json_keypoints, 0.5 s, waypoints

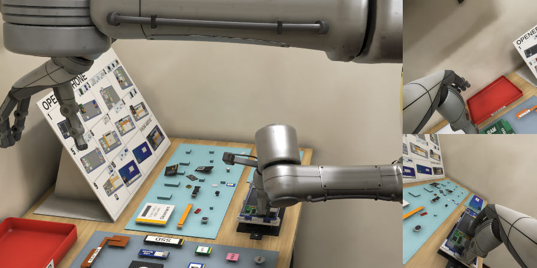R 367 -337 50, 13 -10 -99, 2 -100 10, 8, tips 17 33 122, 18 68 124, 7 47 80, -11 43 71. L 673 -26 310, 0 0 -100, -100 0 0, 104, tips 9 10 133, 25 -112 135, 6 -113 135, -11 -113 131. Base. Camera 195 876 736, 22 -89 -39, -97 -23 -2
{"right": {"points": [351.9, -326.0, 168.1, 366.7, -323.4, 48.2, 367.1, -351.5, 51.0], "thumb": [16.8, 33.1, 122.2], "index": [18.5, 68.4, 123.7], "middle": [6.7, 46.7, 80.1], "ring": [-10.8, 43.4, 71.3]}, "left": {"points": [673.1, -25.7, 429.9, 611.0, -25.6, 310.0, 734.7, -25.5, 309.8], "thumb": [8.8, 9.9, 133.1], "index": [24.9, -112.5, 134.8], "middle": [6.5, -112.6, 135.3], "ring": [-11.4, -113.2, 131.3]}, "base": [0.0, 0.0, 0.000]}

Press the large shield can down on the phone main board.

{"right": {"points": [364.8, -325.7, 159.9, 366.8, -333.9, 39.3, 371.7, -361.7, 44.7], "thumb": [17.3, 32.6, 122.4], "index": [18.4, 68.2, 123.7], "middle": [6.7, 46.9, 80.4], "ring": [-10.8, 43.4, 69.7]}, "left": {"points": [672.9, -26.0, 430.0, 610.9, -26.0, 310.0, 734.6, -25.8, 309.9]}, "base": [0.6, -0.4, 0.001]}
